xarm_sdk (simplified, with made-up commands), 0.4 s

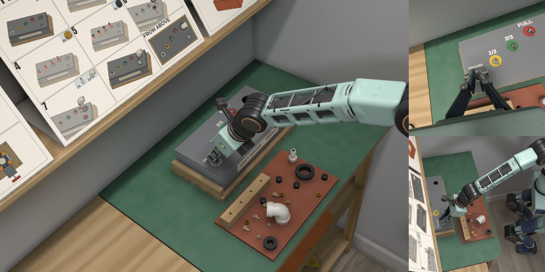R 613 337 920, 50 16 -85, 30 -95 0, 10. Base. Camera -160 704 1871, 64 -28 -71, -49 -87 -10
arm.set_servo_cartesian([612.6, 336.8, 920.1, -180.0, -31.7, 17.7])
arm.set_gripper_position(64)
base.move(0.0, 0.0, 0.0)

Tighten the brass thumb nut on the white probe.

arm.set_servo_cartesian([612.8, 336.5, 921.1, -180.4, -31.7, -20.4])
arm.set_gripper_position(1)
base.move(-0.1, -0.1, 0.0)
